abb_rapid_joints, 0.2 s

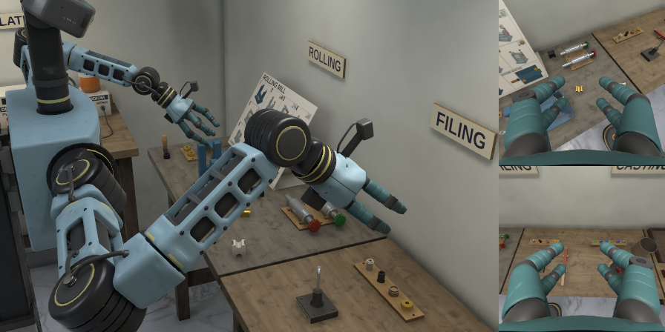R joints 115 103 -80 112 -90 75 -80, 459 -490 1251, 77 1 -64, 0 -100 -1, 49, tips 19 -33 131, 19 33 131, -19 33 131, -19 -33 131. L joints 36 110 -47 132 -80 23 -95, 462 308 1069, 67 -37 -65, -49 -87 0, 47, tips 19 32 131, 19 -31 131, -19 -31 131, -19 31 131. Torso joints 741. Base. Camera -5 -1108 1681, 35 83 -44, 92 -39 0
T_ROB_R: MoveAbsJ [115.1,102.6,-80.0,111.7,-90.1,74.6,-80.3], vmax, fine, tool0;
T_ROB_R: g_MoveTo 49.4;
T_ROB_R: Set_thumb [18.6,-32.9,131.3];
T_ROB_R: Set_index [18.6,32.8,131.1];
T_ROB_R: Set_middle [-18.6,32.8,131.1];
T_ROB_R: Set_ring [-18.6,-32.8,131.1];
T_ROB_L: MoveAbsJ [36.4,109.6,-47.5,131.5,-80.1,22.9,-95.0], vmax, fine, tool0;
T_ROB_L: g_MoveTo 46.8;
T_ROB_L: Set_thumb [18.6,31.6,131.3];
T_ROB_L: Set_index [18.6,-31.4,131.4];
T_ROB_L: Set_middle [-18.6,-31.1,131.1];
T_ROB_L: Set_ring [-18.6,30.8,131.1];
Set_torso [741.1];
Set_base [0.0,0.0,0.0];

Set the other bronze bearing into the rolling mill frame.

T_ROB_R: MoveAbsJ [115.1,102.7,-80.0,111.8,-90.1,74.6,-80.4], vmax, fine, tool0;
T_ROB_R: g_MoveTo 50.1;
T_ROB_R: Set_thumb [18.6,-33.1,131.3];
T_ROB_R: Set_index [18.6,33.7,131.5];
T_ROB_R: Set_middle [-18.6,33.7,131.5];
T_ROB_R: Set_ring [-18.6,-33.7,131.5];
T_ROB_L: MoveAbsJ [36.4,109.8,-47.6,131.6,-80.0,22.8,-95.1], vmax, fine, tool0;
T_ROB_L: g_MoveTo 46.7;
T_ROB_L: Set_thumb [18.6,32.1,131.3];
T_ROB_L: Set_index [18.6,-31.7,131.3];
T_ROB_L: Set_middle [-18.6,-31.5,130.8];
T_ROB_L: Set_ring [-18.6,31.9,130.8];
Set_base [4.2,42.7,1.1];
